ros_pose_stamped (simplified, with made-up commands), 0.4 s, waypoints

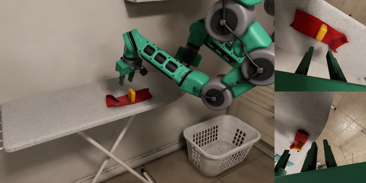R 276 79 994, 22 26 -94, -81 -49 -33, 20. L 436 267 978, 37 -12 -92, 9 99 -9, 40. Base. Camera -310 908 1453, 64 -61 -47, -69 -72 0
right_pose: {position: {x: 0.2760, y: 0.0786, z: 0.9938}, orientation: {x: -0.863, y: 0.474, z: -0.036, w: 0.171}}
right_gripper: {position: 0.0198}
left_pose: {position: {x: 0.4357, y: 0.2675, z: 0.9784}, orientation: {x: 0.038, y: 0.979, z: -0.054, w: 0.190}}
left_gripper: {position: 0.0402}
base: {forward: 0.0000, left: 0.0000, turn_left: 0.000}

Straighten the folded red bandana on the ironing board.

right_pose: {position: {x: 0.2759, y: 0.0786, z: 0.9938}, orientation: {x: -0.863, y: 0.474, z: -0.036, w: 0.171}}
right_gripper: {position: 0.0190}
left_pose: {position: {x: 0.4449, y: 0.3050, z: 0.9748}, orientation: {x: -0.177, y: 0.969, z: -0.109, w: 0.135}}
base: {forward: -0.0001, left: -0.0001, turn_left: 0.000}
